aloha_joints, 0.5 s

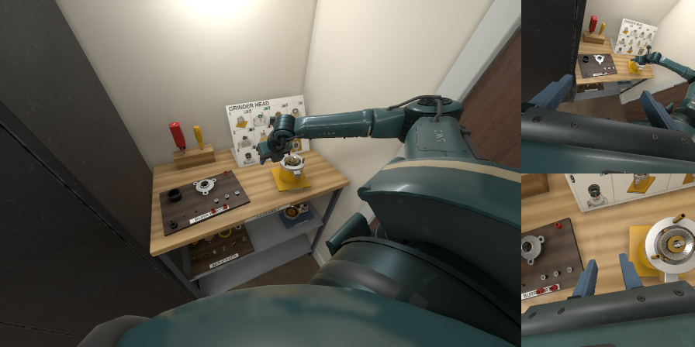R joints 92 76 -106 109 -120 59 58, 499 -406 162, 47 -13 -87, -26 -97 0, 36. L joints 114 65 -41 121 -60 91 44, 295 182 588, 54 -59 -60, -60 -77 21, 110. Torso joints 490. Base. Head -38 42. Camera 95 -52 574, 58 -46 -67, -62 -78 0
[1.993, 1.129, -0.710, 2.114, -1.041, 1.586, 0.768, 1.00, 1.608, 1.318, -1.845, 1.899, -2.086, 1.034, 1.017, 0.33, 0.490, 0.000, 0.000, 0.000, -0.669, 0.732]

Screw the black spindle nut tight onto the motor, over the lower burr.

[1.990, 1.132, -0.710, 2.117, -1.041, 1.584, 0.766, 1.00, 1.598, 0.993, -1.838, 1.832, -1.948, 1.137, 1.055, 0.33, 0.490, 0.000, 0.000, 0.000, -0.669, 0.732]
